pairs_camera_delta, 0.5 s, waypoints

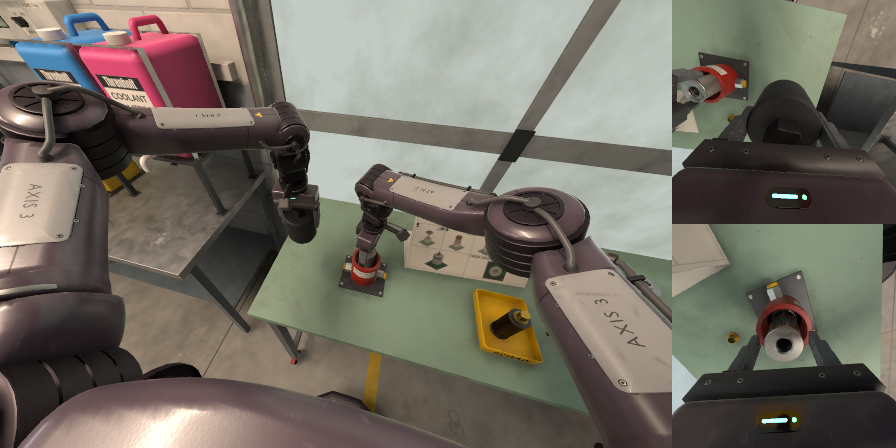R 105 88 722, 0 67 74, -50 64 -57, 70. L -102 -10 650, 0 67 74, -98 -13 12, 86. Base. Camera 1612, 0 -67 -74

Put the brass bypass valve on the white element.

R: position x=+57 y=-14 z=-56 rotation rx=-0.4 ry=-0.3 rz=+0.3 grip=-22 | L: position x=+0 y=+0 z=-1 grip=-10 | base forward=+0 left=+0 turn_left=+0.0
